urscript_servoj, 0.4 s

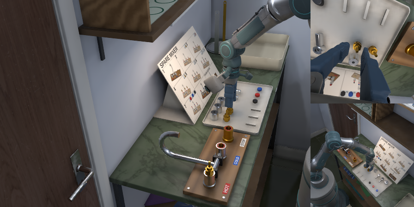R joints -7 28 109 5 45 -27, 531 74 63, -4 6 -100, -51 86 7, 35. Torso joints 142. Base. Camera -363 1015 924, 70 -45 -55, -58 -81 -8
servoj([-0.1159, 0.4878, 1.8977, 0.0868, 0.7868, -0.4779])
rq_move(157)
set_torso([0.142])
set_base([0.000, 0.000, 0.0000])

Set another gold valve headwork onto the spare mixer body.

servoj([-0.1143, 0.5296, 1.9183, 0.0926, 0.7241, -0.4864])
set_base([0.000, 0.000, 0.0001])
